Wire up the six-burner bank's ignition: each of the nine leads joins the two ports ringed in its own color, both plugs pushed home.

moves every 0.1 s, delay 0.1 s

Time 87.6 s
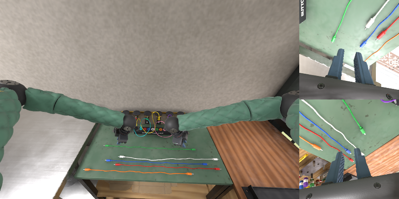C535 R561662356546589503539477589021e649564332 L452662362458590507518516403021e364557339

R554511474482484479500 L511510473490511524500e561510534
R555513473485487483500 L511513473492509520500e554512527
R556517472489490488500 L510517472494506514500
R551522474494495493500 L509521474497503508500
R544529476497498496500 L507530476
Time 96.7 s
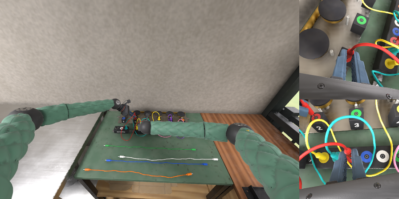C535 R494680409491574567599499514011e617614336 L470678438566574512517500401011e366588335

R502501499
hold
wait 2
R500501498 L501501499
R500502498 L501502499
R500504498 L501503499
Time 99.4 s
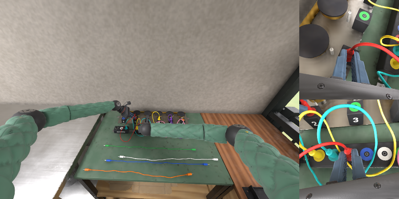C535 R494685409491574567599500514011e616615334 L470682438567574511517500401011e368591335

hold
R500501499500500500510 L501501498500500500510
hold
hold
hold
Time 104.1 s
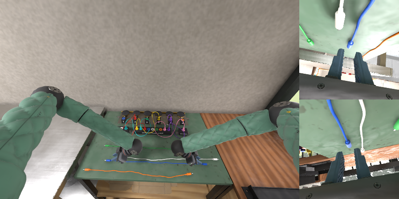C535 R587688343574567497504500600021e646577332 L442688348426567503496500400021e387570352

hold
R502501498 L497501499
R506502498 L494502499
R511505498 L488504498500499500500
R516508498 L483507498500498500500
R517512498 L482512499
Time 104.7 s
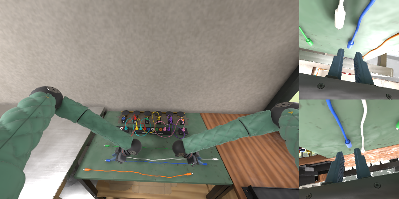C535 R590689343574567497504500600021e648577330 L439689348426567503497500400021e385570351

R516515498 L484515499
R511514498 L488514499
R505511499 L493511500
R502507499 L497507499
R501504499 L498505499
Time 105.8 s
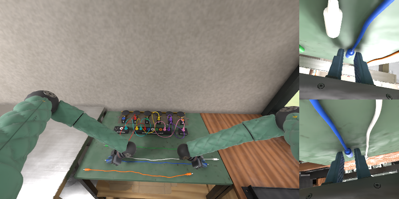C535 R598697342574567497504500600021e651579327 L432697348426567502498500400021e381574349

L499501499500500500500
hold
hold
R499496499e497495504 L500496499
R496489500 L501490499
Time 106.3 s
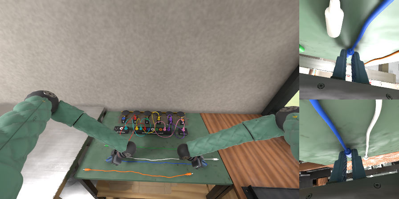C535 R597697342574567497504500600011e651579327 L432696348426567501498500400011e381574349

R487481502 L503482500
R477475503 L505476502e500481503
R461473505502502502500 L506474504500500497500
R449476506505505505500e476497519 L507477505500499494500
R441481506508508509500 L507481505501499489500
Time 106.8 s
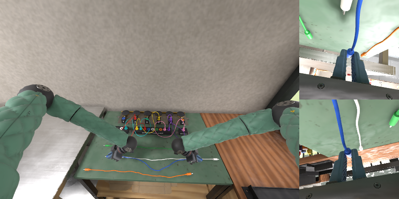C535 R587686344573568497505499600011e648575331 L434686350427568501498500400011e379567349

R437483506511511513500 L506484504502499484500e464492479
R435485505515514516500 L504485503502498479500e447501465
R436486504517516518500 L501487502502498476500
R434486505518517520500e488511506 L500485504502498475500
R435487509519517521500e485511507 L501484507502497475500
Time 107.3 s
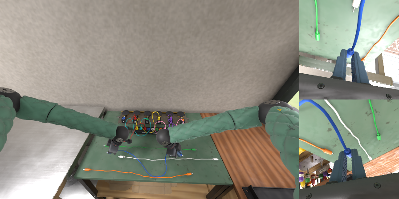C535 R550675348550586502533478592011e639579337 L438676352457590502502503400011e358562334

R437487516519517521500e483513507 L502484513502497475500
R441488523518517521500e484514506 L502484521502498474500
R447489535518517521500e485513505 L503482533502498474500
R454490546519517521500e488513503 L503480544502498474500
R464492554519517520500e492515500 L504481553502498475500
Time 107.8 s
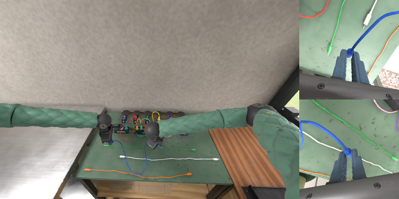C535 R518668362519596522570471565011e630586341 L439666366503600504509504400011e337559312

R474494556519516520500e495514498 L505483558502497476500
R481496555519516520500e499516495 L506484562502497476500
R487496552518516519500e500520493 L506487562502498476500
R491498546518515518500e500522492 L506490562503498477500
R494498541517514517500e499522492 L505493563502497478500
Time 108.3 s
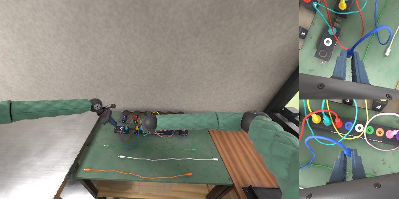C535 R504664391497586551594485531011e628595339 L441657398547588508514501401011e334561308

R497499534513511514500e497518494 L505495563502498483500
R499501529510508510500e495513497 L505498562502498488500
R501504524506505505500 L506504561501499493500
R502509519503502502500 L505511556
R502517511 L504527535e536524531
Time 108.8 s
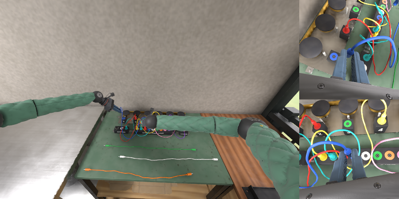C535 R502665407491574566599500514011e627604336 L442656433566574511517500401011e345574319

R502526503 L503543512e527527519
R501526498 L502543499500499500500e519526510
R500523498 L502534497
R500517498 L501522498
R501513498 L502515498
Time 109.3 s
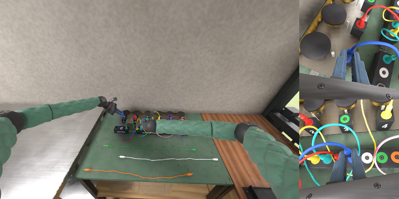C535 R502677409491574567599500514011e625610334 L442674439566574512517500402011e354585326

R502508500 L503508499
R502505500e495499503 L502505499
Re496497504
L500501499
hold
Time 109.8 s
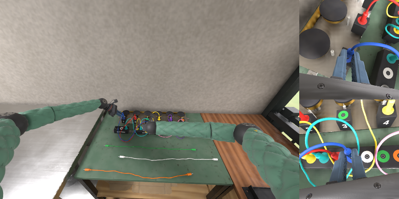C535 R502680409491574567599500514011e624611333 L443678439566574512517500402011e356588326

hold
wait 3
R502501498 L502499499
R503501498 L503498498
hold
hold
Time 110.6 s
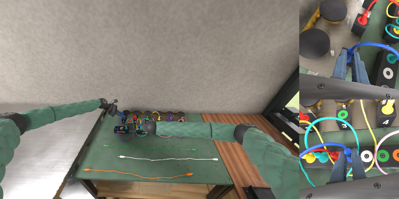C535 R503680409491574567599500514011e625611333 L443678439566574512517500402011e356588326

hold
R500501499 L500501499
R500502499 L501503499
R501504499 L501504499
R501505499 L501505499
R501506499 L501506499
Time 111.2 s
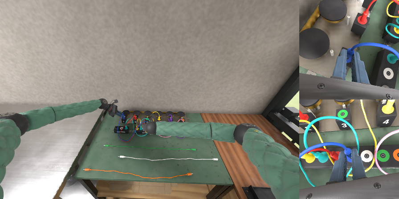C535 R503681409491574567599500514011e625611333 L443679439566574512517500402011e356588326

R501506499 L501506499
R501505499
L501504499
hold
hold
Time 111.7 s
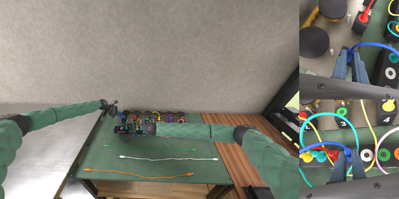C535 R503683410491574567599500514011e624613333 L443680440566574512517500401011e357590327

R501503499
R501507499 L501505499
R501511499 L501510499e511506507
R501513499 L501513499e512507507
R501515499 L501515499
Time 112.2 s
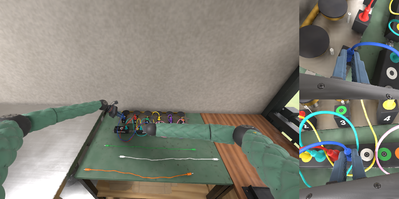C535 R503684410491573567599500514011e624614333 L443682440567574512517500401011e357591327

L501513499
L501510499
R500504500 L501504499
R500498499 L501498499
R500496499e499493505 L502497499
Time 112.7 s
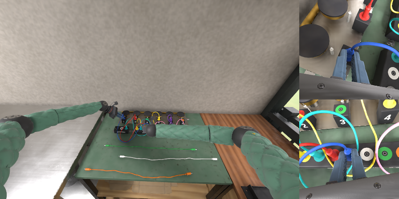C535 R502686411491573568599500514011e623615334 L442683441567573512517500402011e358592329

R501497499
R501499499 L501499498
R500500499 L501501498
R500501499
hold
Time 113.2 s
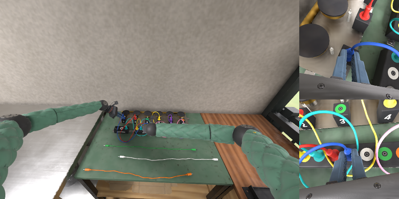C535 R503685409491574567599500514011e624613333 L443683439566574512517500402011e357591327

hold
R501501499500500500510 L501501499500500500510
hold
hold
hold
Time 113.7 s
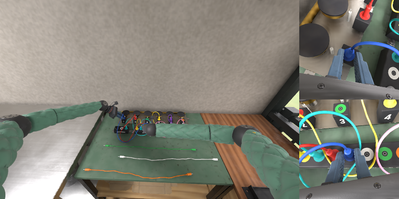C535 R503686409491574567599500514021e624614333 L443683439566574512518500402021e357591326

R501498497 L499497498
R501494493 L496493497
R503486487 L490486496
R505477481e509490501 L484478495e495489499
R510468475500499500500e516484500 L481470490e489483496
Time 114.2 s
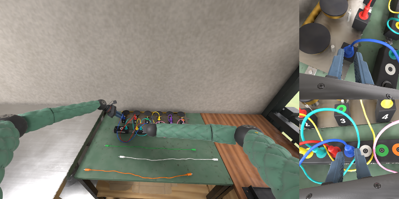C535 R503681405491574567599500514021e625613332 L439679438566574512518500402021e355589325

R517462469499499499500e523480497 L482463484500501502500
R529462466496496495500e530471495 L488464475500501507500
R540469466491491490500e533462495 L497471468499502513500
R547478469486487485500e532456496 L505480464498503519500
R547488474483485482500e525457498 L510489464498503523500
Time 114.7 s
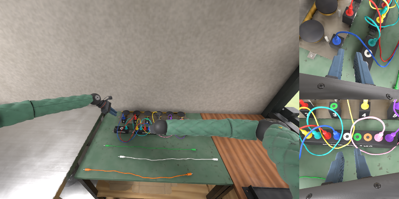C535 R516663391492579561598493521021e642599329 L433663428559580511516502401021e344573318

R546494478481483480500e518459500 L512495465498503525500
R546498479481483479500e512464501 L513499465498503526500
R546500479481483479500e510467501 L514501464499504526500
R546501479481483479500 L515501463499504526500
R547501479481483480500 L516502463498503526500
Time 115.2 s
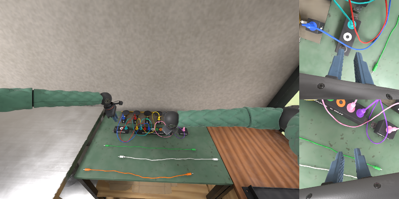C535 R542660377513595530576472559021e653578327 L439660407513599506508505400021e346554324

R548503479481483479500 L517503462498503526500
R548505480481483479500e500483503 L518504463499503526500
R548506481481483479500e499483504 L519505463499503527500
R548506482481483479500e497485505 L519507463498503527500
R546508482481483479500e495490506 L518508464498503526500
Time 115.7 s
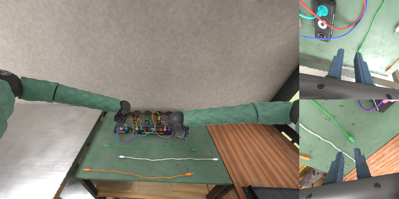C535 R568661367543590506541475588021e656568326 L448662387466594505500505400021e364546340

R547509481481483479500e496492505 L520509461498503526500
R550511480482483479500e498493503 L521511459498503526500
R553515480485485482500e504496497 L522515457499503522500
R553520479489490488500e512499489 L522519456499502515500
R549527479493495492500 L520527459499501509500
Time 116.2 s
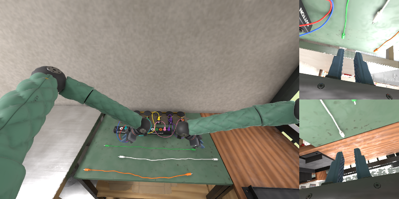C535 R594668356571571498507496600021e656563325 L458668366429570506493501400021e396549357

R537533484 L515534468
R522535490 L508536480
R508530496 L502531491
R502524497 L500525497
R499516499e492506507 L499517499
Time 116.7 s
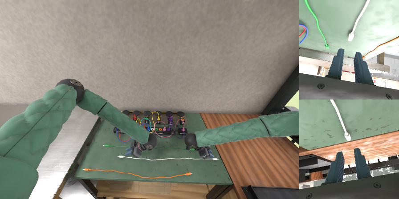C535 R608684351574567497504500600021e661570319 L464684355425566505493500400021e409565361

R499510499e494502506 L500510498
R499506499 L500506499
R500503498
hold
L499501499
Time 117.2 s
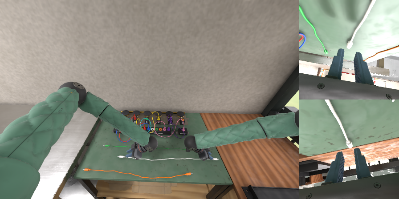C535 R609688351574567497504500600021e660572320 L464688354426567505493500400021e411569361

hold
hold
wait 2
R497500499 L498501499
L497501499
hold
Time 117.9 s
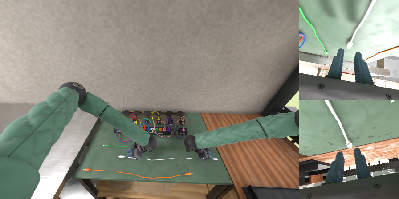C535 R608688351574567497504500600021e660572320 L464688354426567505493500400021e410569361

hold
hold
R502500498 L496501499
R506501498500499500500 L492502499
R512503499 L486504499
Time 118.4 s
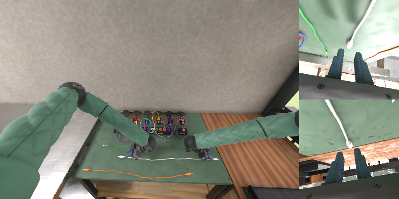C535 R609688351574567497504500600021e660572320 L463688354426567505493500400021e410569360

R516506499 L481507500e492498498
R517512498 L480512500
R515515498500499500500 L484516500
R510514499 L488515500
R505511500 L493511500
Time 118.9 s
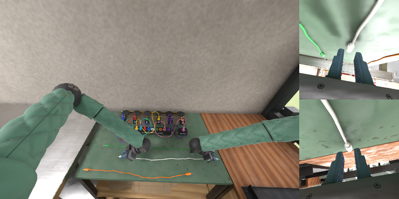C535 R618694351574567498502500600021e663573316 L454694355426567505493500400021e405570359

R501506499 L497507499
R500503499 L498504498
hold
L499501499
hold
R499500499
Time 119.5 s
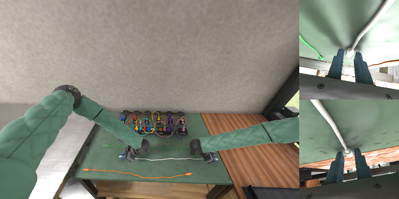C535 R619696351574567498502500600021e663574316 L453696355426567505493500400021e404572359

R499500499500500500479 L500501499500500500479
hold
hold
hold
R499499499 L499499499
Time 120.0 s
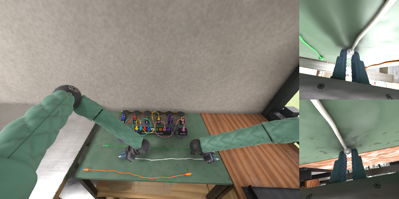C535 R619696350574567498502500600011e663574316 L453696355426567505493500400011e404572359

R498494498 L499494499
R496487497 L500488498
R490477495e499489503 L504478494
R481469492501501500500e499486504 L506470491501499499500
R464468491504504504500e494490508 L504469490502498495500
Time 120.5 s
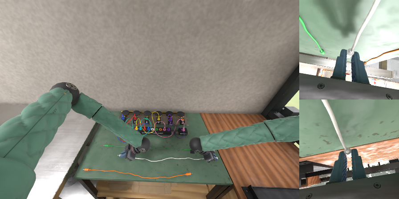C535 R615689349574567498502500600011e664572315 L454689353426567505493500400011e403569359

R449474491507507508500 L501475489504495491500
R439479494511511512500 L496481492506492485500
R437485497515515516500e493508506 L492486496508490480500e447486479
R439490500517517519500e494510504 L489490499510489477500e441487471
R439491502518517521500e495510503 L489491500510488476500
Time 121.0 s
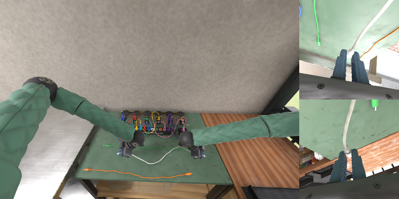C535 R587677346558582501523483596011e662571318 L454677350445583505508511401011e385559352

R440492503518517521500e494514503 L489492502510489476500
R440493506518517521500e492515505 L488492505510489476500
R441494510518517521500e489516507 L488492508510489476500
R442494513518517521500e486519508 L488493511510488476500
R442494517519517521500e485523508 L489494515510488476500
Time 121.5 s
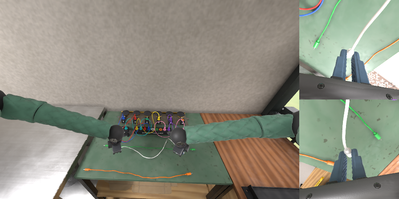C535 R558672350529595515558470576011e659579321 L449673353481597514533520408011e351557329

R444494522519517520500e482526509 L490494519510489476500
R448494528518517520500e480524510 L491493526511489476500
R451494534519517521500e479525509 L492493534511488476500
R458494542519517521500e481527505 L495494540510488477500
R464495548519517520500e481528504 L498494547510489477500
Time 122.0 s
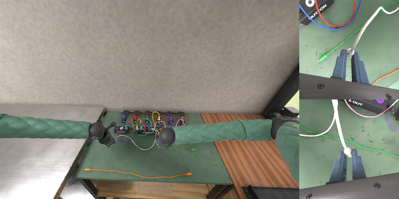C535 R528668364502591542588478542011e649592326 L444668366520592533561514422011e330562303

R470495556517515518500e479524506 L500494555510490479500
R477495560514512515500e479517508 L500495559508492483500
R483495562510508510500e477508513 L501496562505495489500
R488499560505504505500e477501516 L503498560503497494500
R495511548502501502500e481502512 L503510548
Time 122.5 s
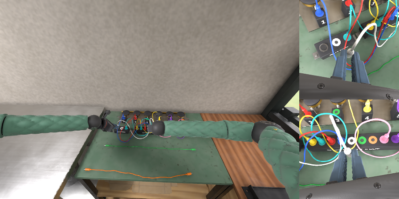C535 R512664394491575565599498515011e638603330 L442665397543575550576501434011e330566301

R500523533e485508506 L503522533
R503529516e489512501 L502529515
R502529504501500500500e491512500 L502527503
R501522499 L501521497
R501515498 L501515497
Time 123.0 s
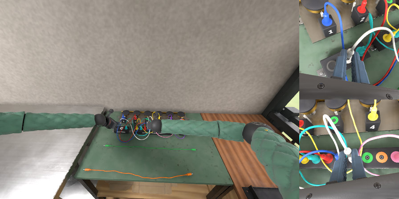C535 R510675409491574567599500514011e632607331 L443676412543574551576500436011e337571310

R502509499 L502509499
R502506500 L502506499
R501503500
L501501499
hold
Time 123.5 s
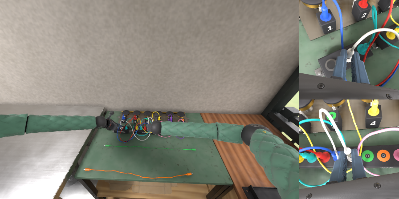C535 R511680409491574567599500514011e631609331 L443680412543574551576500436011e338574311

hold
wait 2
R502501499 L502501498
R503501499 L504501498
hold
L502500498
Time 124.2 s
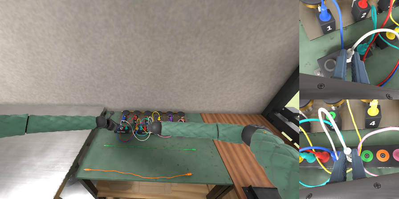C535 R511680409491574567599500514011e632609330 L443680412543574551576500436011e338575311

hold
hold
R502502499 L501501498
R502504499 L502502498
R502505499 L502504498
R501505499 L501506498
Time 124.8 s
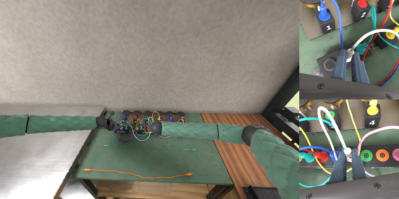C535 R511681409491574567599500514011e632610330 L444681412543574551576500436011e338575311

R501506499 L501507499
R501507499 L501506498
R501505499 L501504498
L501503498
hold
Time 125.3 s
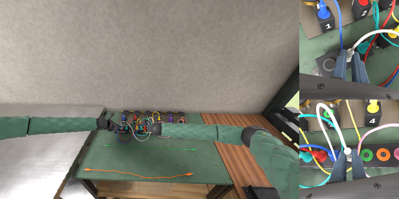C535 R511683409491573567599500514011e631611330 L443683412543574552576500436011e338577311

hold
R501508499 L501507498
R501512499e494502503 L501511498
R501514499e494503502 L501512498
R501515499e494504501 L501515498
R501515499e494504502
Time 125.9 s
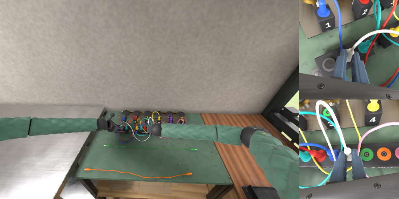C535 R511685410491573568599500514011e631612331 L443685413544573552576501436011e339579312

R501510499
R501504499 L501504498
R501498499 L501498498
R501497499 L501497498
hold
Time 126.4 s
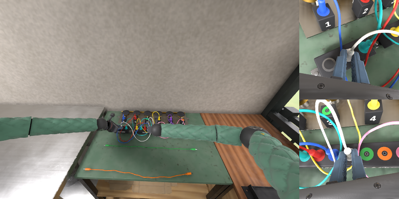C535 R511685410491573567599500514011e631612330 L443685412544574552576500435011e339578312

R501499498 L501499497
R501501498 L501501497
hold
hold
L501500499500500500500
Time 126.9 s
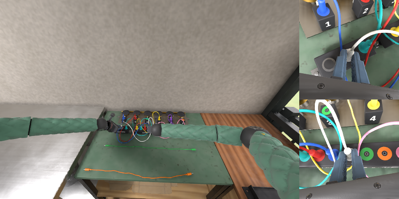C535 R511685409491573567599500514011e631612329 L444685412543574552577500436011e339579311

hold
hold
hold
R501501499500500500510 L501500499500500500510
hold
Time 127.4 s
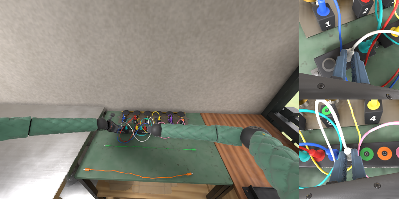C535 R511685409491573567599500514011e631612329 L443685412543574552576500436011e339579311

hold
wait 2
R501498496 L500498496
R502493492 L497494492
R503485486 L493486488
R505476481 L490477484
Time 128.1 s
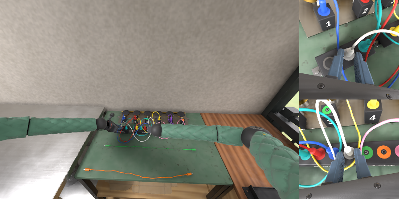C535 R511685408491574567599500514021e632612329 L443684411543574552576500436021e338578310

R508466475498498498500e513480502 L488467479499501503500
R513460471495496495500e517469505 L486460476497503507500
R520460472490491489500e517458508 L487460476494506513500e493462496
R525468475484486484500e513452511 L491468478491509519500e501468506
R529475479481483481500e509450512 L494476481489512523500
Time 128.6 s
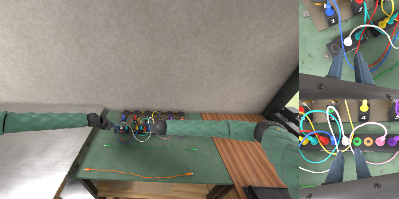C535 R517666395493579561597493521021e641599329 L435666401537580547573505432021e330563302

R532484481481483480500 L496484483488512525500
R534488482481483479500 L497488484488512525500
R536491482480483479500 L498491483488512525500
R536494483480483480500 L499495483489511525500
R538497483480483479500e494475509 L500497483489511526500
